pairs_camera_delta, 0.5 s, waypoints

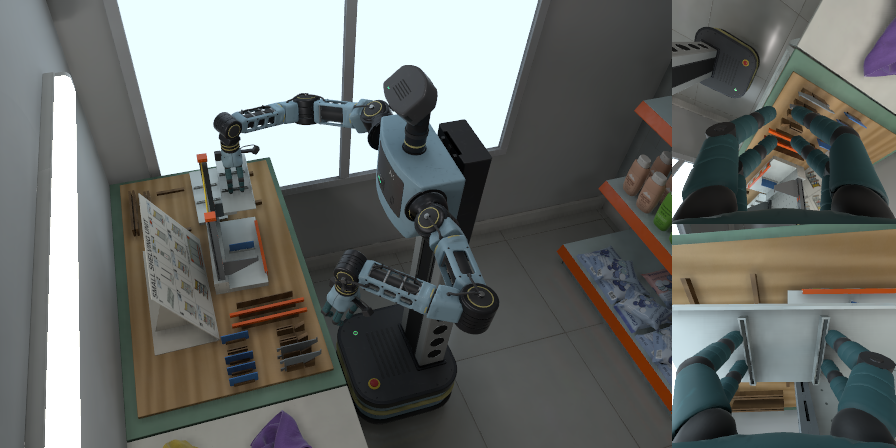R -338 -151 2043, -3 68 73, 24 71 -66, 83, tips 18 -50 131, 19 50 131, -19 50 131, -19 -50 131. L 10 241 1639, -11 61 78, -70 51 -50, 15, tips 19 15 131, 19 -16 131, -19 -15 131, -19 16 131. Base. Camera 1611, 2 -68 -73

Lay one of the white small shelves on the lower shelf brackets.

R: position x=+22 y=+108 z=-80 rotation rx=-0.4 ry=+0.1 rz=+0.3 grip=-15 thumb thumb_x=+0 thumb_y=+7 thumb_z=+1 index index_x=+0 index_y=-10 index_z=+1 middle middle_x=+0 middle_y=-9 middle_z=+1 ring ring_x=+0 ring_y=+9 ring_z=+1 | L: position x=+0 y=+1 z=+0 rotation rx=+0.0 ry=+0.0 rz=+0.0 grip=+1 thumb thumb_x=+0 thumb_y=+0 thumb_z=-1 index index_x=+0 index_y=+0 index_z=-1 middle middle_x=+0 middle_y=-1 middle_z=+0 ring ring_x=+0 ring_y=+0 ring_z=+0 | base forward=+0 left=+0 turn_left=+0.0
